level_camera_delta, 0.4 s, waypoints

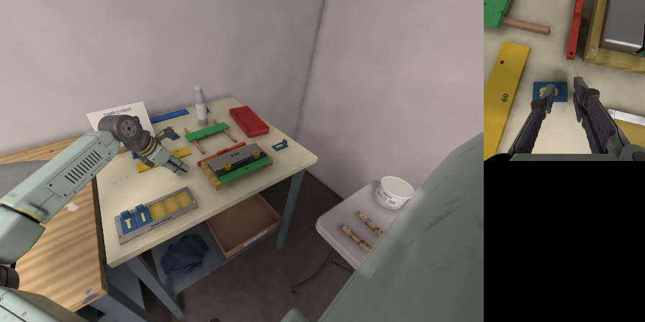R -222 480 516, 35 87 36, 72 0 -70, 29. Camera 516, 0 66 75, 100 0 0

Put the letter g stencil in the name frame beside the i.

R501503500500500500471
